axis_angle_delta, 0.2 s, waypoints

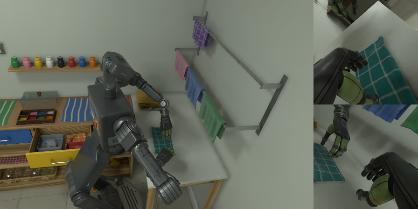R 316 -175 270, 54 32 -78, 67 40 62, 30, tips 15 25 124, 21 69 125, 4 69 125, -12 70 122, -28 71 109. L 410 39 223, -1 -1 -100, 23 97 -1, 69, tips 15 -5 124, 21 -89 125, 4 -89 125, -12 -89 121, -26 -88 109. Base. Camera -253 -949 1383, 40 69 -60, 89 -44 10

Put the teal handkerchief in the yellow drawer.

right position: 0.1 -0.5 0.1; rotation: 0.05 0.00 1.00 1.2; gripper: 3.0; thumb: 0.0 0.0 0.0; index: 0.0 -0.1 0.0; middle: 0.0 0.0 0.0; ring: 0.0 -0.1 0.0; little: 0.0 0.0 0.0
left position: 0.0 -0.5 -0.5; rotation: 0.02 0.04 -1.00 3.4; gripper: 7.0; thumb: 0.0 0.1 0.0; index: 0.0 0.0 0.0; middle: 0.0 0.0 0.0; ring: 0.0 -0.1 0.0; little: -0.1 -0.3 -0.1
base: 0.0 0.0 0.0
